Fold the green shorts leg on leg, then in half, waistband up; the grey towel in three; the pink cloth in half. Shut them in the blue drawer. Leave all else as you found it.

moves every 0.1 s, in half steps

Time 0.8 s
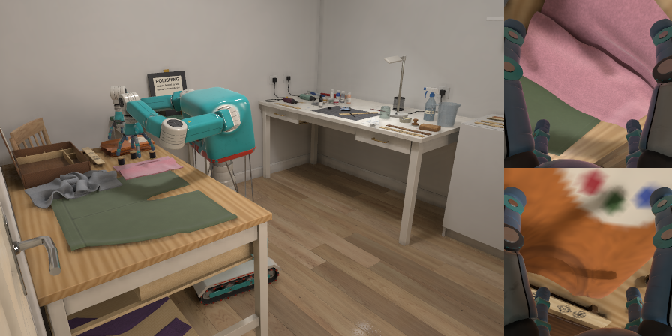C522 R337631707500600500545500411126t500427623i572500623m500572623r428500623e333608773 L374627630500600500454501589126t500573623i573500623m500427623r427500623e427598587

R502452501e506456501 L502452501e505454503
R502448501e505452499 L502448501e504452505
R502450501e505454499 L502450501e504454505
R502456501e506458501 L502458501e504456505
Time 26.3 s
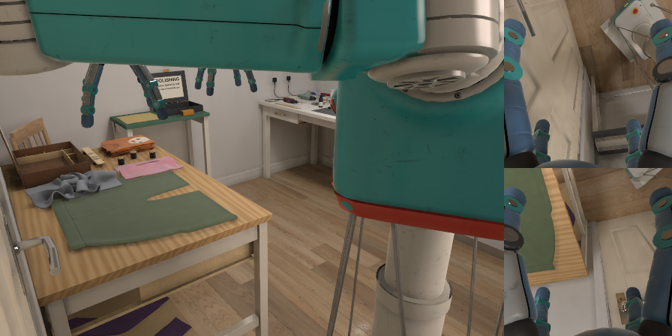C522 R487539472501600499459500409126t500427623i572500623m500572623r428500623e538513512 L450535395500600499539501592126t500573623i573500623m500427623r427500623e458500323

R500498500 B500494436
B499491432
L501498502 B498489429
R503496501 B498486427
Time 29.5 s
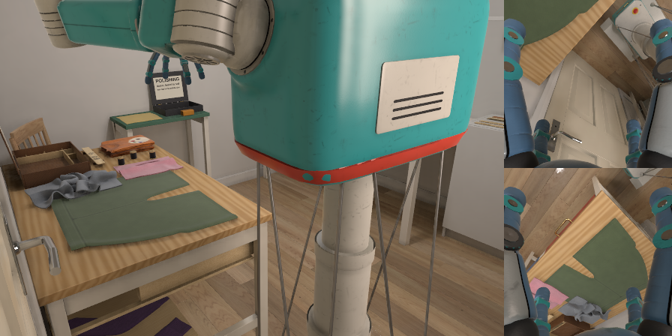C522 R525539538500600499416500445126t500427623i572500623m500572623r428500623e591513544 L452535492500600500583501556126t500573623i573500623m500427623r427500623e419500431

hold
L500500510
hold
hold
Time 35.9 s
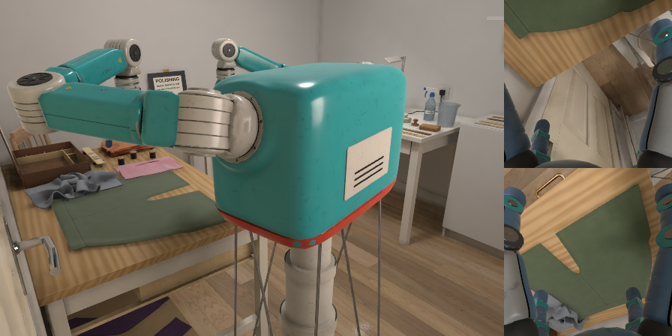C522 R480577550501600499434500425126t500427623i579500620m500572623r421500620e543552572 L422572487500600499565501576126t500573623i596500608m500427623r404500609e406537419

Ri518500489r482500489
Ri515500489r485500489
Ri510500492r490500492
Ri506500495r495500496
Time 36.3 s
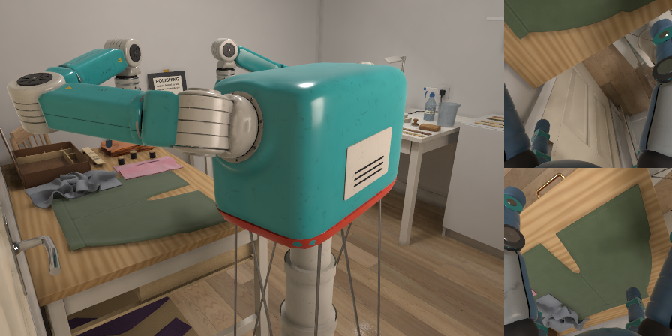C522 R480577550501600499434500425126t500427623i594500610m500572623r407500612e543552572 L422572487500600499565501576126t500573623i596500608m500427623r404500608e406537419

hold
R502500496t500504500m500496500 L500500500t500496500m500504500
R500508490500492500500t500512500m500488500e504494502 L488508501500494500500t500488500m500512500e498494497
R499518481500486500500t500512500e505488504 L476518500500486500500t500488500m500512500e497486492
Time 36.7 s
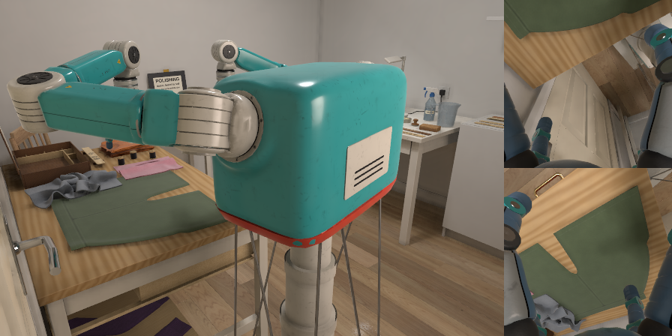C522 R480578549501600499435500424122t500432624i597500608m500568624r405500610e543551572 L421573487500600499564501577122t500568623i596500608m500432624r404500608e406536418

R498524477500482500500t500510500m500490500e505486504 L466522500500480500500t500490500m500511500
R498530474500478500500t500507500m500490500e501490502 L461528501500478500500t500493500m500511500
R496532474500476500500t500505500m500489500e501488502 L460532502500476500500t500495500m500511500
R496536471500474500500t500505500m500489500e497492500 L457536502501474502500t500495500m500511500
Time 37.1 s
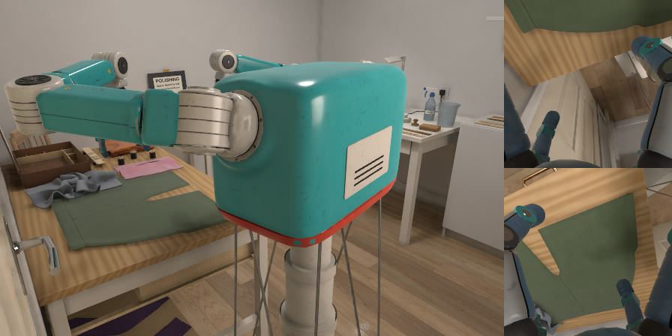C522 R479585544501600499448500415097t500444624i597500608m500554624r405500610e543549573 L413580488500600499551501586096t500556624i596500608m500446624r404500608e406537417

R498540470500472500500t500506500m500489500e493494497 L455540503501474502500t500494500m500511500
R497542468501470502500t500507500m500489500e493498497 L452542502500472500500t500493500m500511500
R497546468500468503500t500508500m500489500e492508496 L451546501500470500500t500492500m500512500
R498548470498468501500t500508500m500488500 L452550498501468502500t500492500m500512500
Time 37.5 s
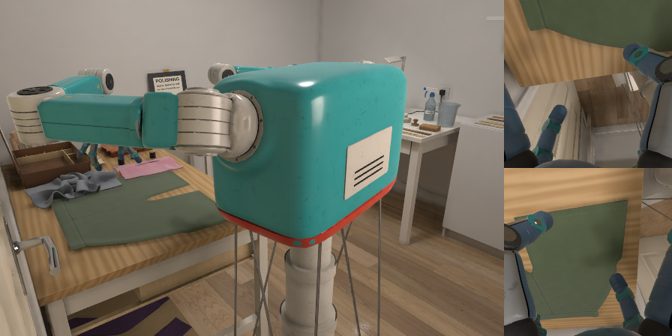C522 R478596537500600499471500404074t500453624i597500608m500540624r405500610e542548572 L401591488500600499529501596073t500547624i596500608m500461624r404500608e405542417

R498550470500468500500t500507500m500488500 L453552497501468502500t500492500m500512500
R498552470500466500500t500507500m500494500 L455554496500466500500t500493500m500506500
R499554471500466500500t500512499m500494499 L456556494500466500500t500488500m500506500
R500554473500466500500t500512499 L461556494501466502500t500488500
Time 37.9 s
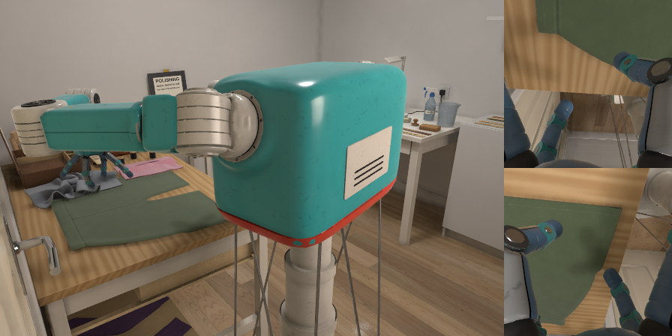C522 R478608530501600499495499400054t500464623i597500608m500531623r405500610e539555570 L391603488500600499504501600053t500536624i596500608m500470624r404500608e406548417

R498552474501466502500t500503499m500494498 L464558491501466502500t500497499m500507498
R500554476501466502500t500509497i498500502m500482494r501500501 L465558489501466502500t500490497i497500503m500517494r503500503
R501554477500468500500t500501500i499500500m500498500r499500499 L466558487500468500500t500497500i501500500m500499500r499500500
R499554478500468500500t500510498i498500502m500490497r501500500e495538486 L469558491500470500500m500495501
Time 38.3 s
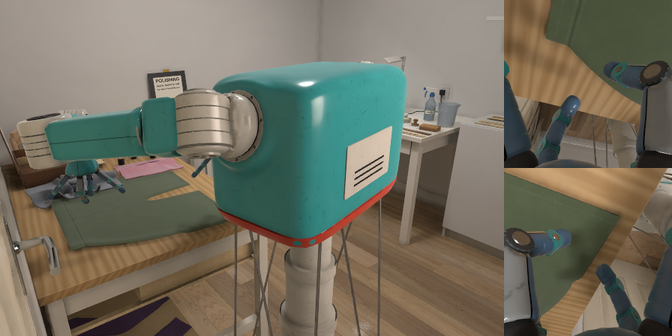C522 R477620525500600500520500402038t500471622i595500610m500522621r405500610e537561568 L383617485501600499479501598037t500528622i596500609m500478621r404500609e406554417

R500552480500468500500t500499502i501500499m500508503r498500498e493540483 L471558491501470502500i501500499r499500499
R500550480500470500500t500500501 L473558490501470502500m500496501
R500548483501472502500 L475556489500472500500
R501546484501474502500 L477552489500474500500
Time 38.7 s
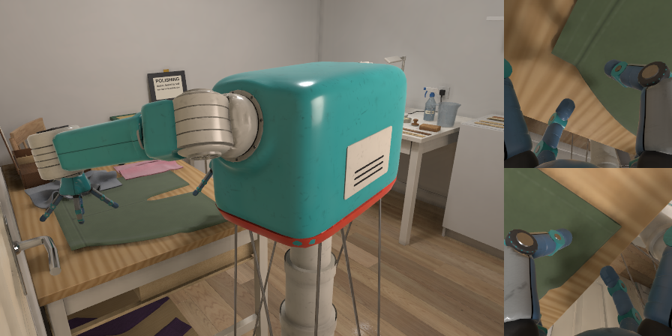C522 R477631522500600500542500409043t500471623i595500610m500527623r406500610e536568564 L377630484501600499458501591044t500529623i595500610m500471623r405500610e409561420

R502542489500476500500r497500497 L481548491501476502500r498500498
R502536489500476500500 L484544492501478502500
R503532490500480500500 L487540489500480500500
R501528492500484500500 L490532493500484500500
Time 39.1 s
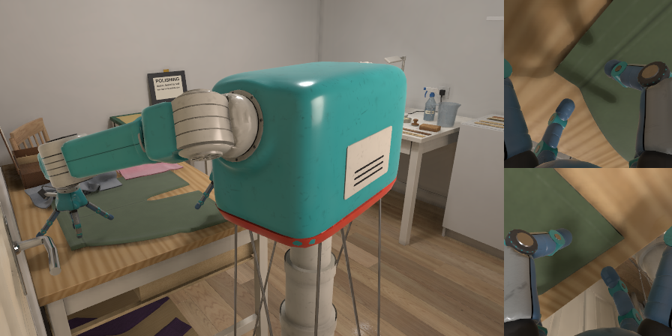C522 R477640520501600500556500417043t500471623i595500610m500528623r406500610e535572562 L373639482501600500444501583044t500529623i595500610m500471623r405500610e411566423

R501516494501490502500 L494516495501490502500
L500504497501496502500
hold
hold
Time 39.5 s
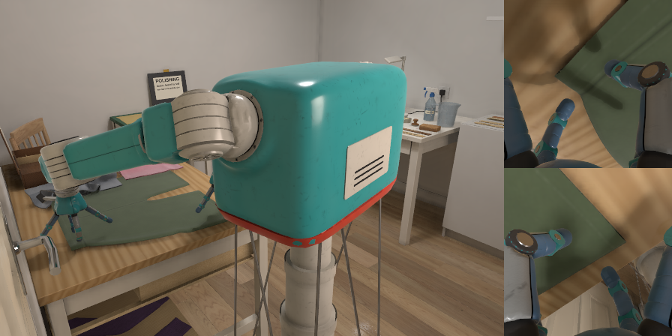C522 R477641519500600500558500419044t500471623i595500610m500528623r406500610e535573562 L373641481500600500442500581044t500529623i595500610m500471623r405500610e412568423

hold
hold
R502496499 L502494499
R502494499 L502492499
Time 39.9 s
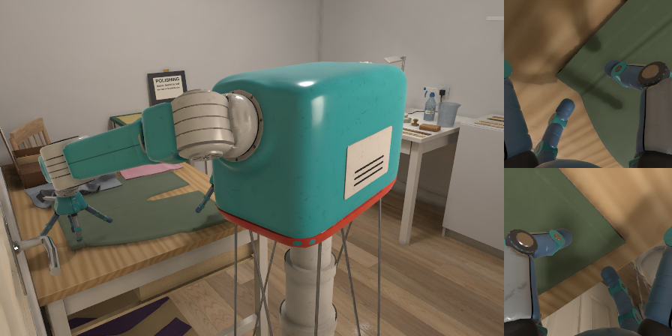C522 R477641519500600500558500419044t500471623i595500610m500528623r406500610e535573562 L373641481500600500442500581044t500529623i595500610m500471623r405500610e412568423

hold
R502496499
hold
hold
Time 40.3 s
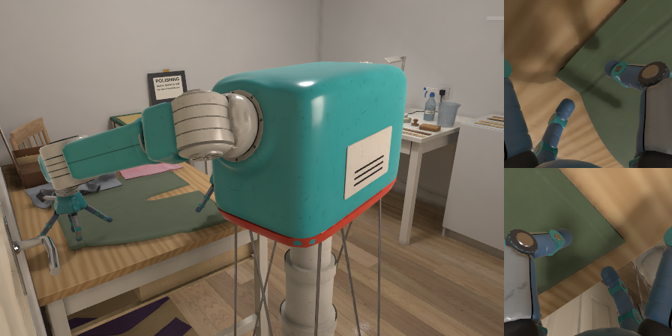C522 R477641519500600500558500419044t500471623i595500610m500528623r406500610e535573562 L373641481500600500442500581044t500529623i595500610m500471623r405500610e411567423

R502502499 L502502499
R500510500 L501508502
R500516500 L501516502
R500520503 L500520500
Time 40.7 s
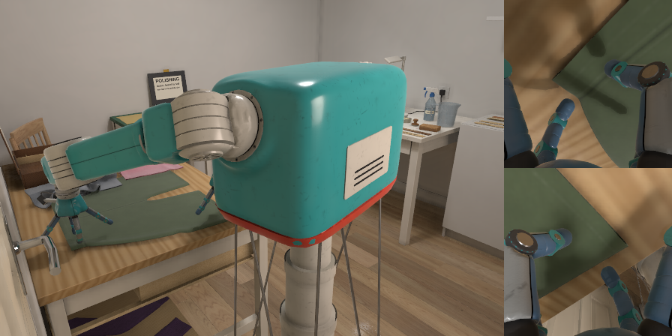C522 R477644519500600500558500419044t500471623i595500610m500528623r406500610e535574561 L373643482500600500442500581044t500529623i595500610m500471623r405500610e412568424

R500522503 L500522500
R498520501 L498520501
R500516500 L498516501
R500512500 L501510502
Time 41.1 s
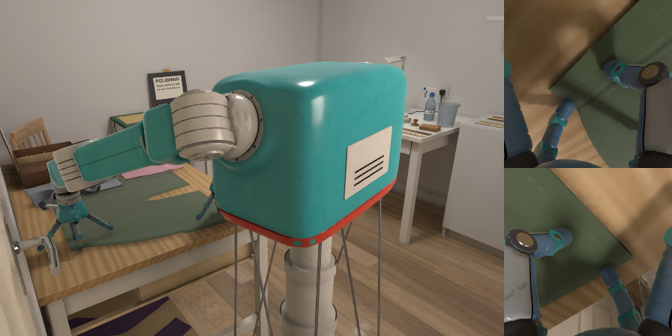C522 R477648520500600500558500419044t500471623i595500610m500528623r406500610e535576560 L372647482500600500442500581043t500528623i595500610m500471623r405500610e415571428

L502506499
L502506499
hold
hold
